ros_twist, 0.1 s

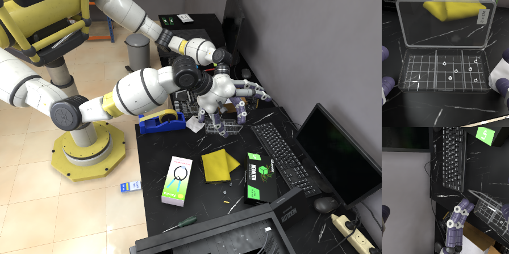R 1074 59 241, 62 46 -64, -43 -48 -76, 202, tips 29 -117 234, 29 117 235, -29 116 235, -29 -116 235. L 976 160 46, 40 -73 -56, -87 -48 0, 187, tips 29 107 234, 29 -106 235, -29 -106 234, -29 106 234. Camera 1154 -692 944, -25 61 -76, 88 46 8

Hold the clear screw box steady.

right_twist: {linear: {x: 0.000, y: 0.001, z: 0.000}, angular: {x: 0.00, y: 0.00, z: 0.00}}
right_gripper: {position: 0.202}
right_thumb: {thumb_x: 0.000, thumb_y: 0.000, thumb_z: 0.000}
right_index: {index_x: 0.000, index_y: 0.000, index_z: 0.000}
right_middle: {middle_x: 0.000, middle_y: 0.000, middle_z: 0.000}
right_ring: {ring_x: 0.000, ring_y: 0.000, ring_z: 0.000}
left_twist: {linear: {x: 0.000, y: 0.001, z: 0.000}, angular: {x: 0.00, y: 0.00, z: 0.00}}
left_gripper: {position: 0.188}
left_thumb: {thumb_x: 0.000, thumb_y: 0.000, thumb_z: 0.000}
left_index: {index_x: 0.000, index_y: 0.000, index_z: 0.000}
left_middle: {middle_x: 0.000, middle_y: 0.000, middle_z: 0.000}
left_ring: {ring_x: 0.000, ring_y: 0.000, ring_z: 0.000}
